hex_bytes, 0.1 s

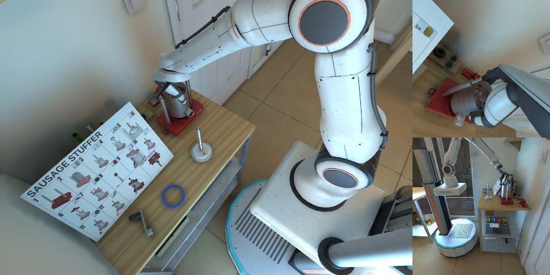R -161 680 624, 20 96 17, -67 1 74, 90, tips 23 17 177, 35 128 178, 8 129 178, -14 60 80, -31 59 72. Base. Camera 1614, -4 86 52, 100 5 0

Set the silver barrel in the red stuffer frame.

81080281880080080071E800800800800800800800800800800800800800800800800800800
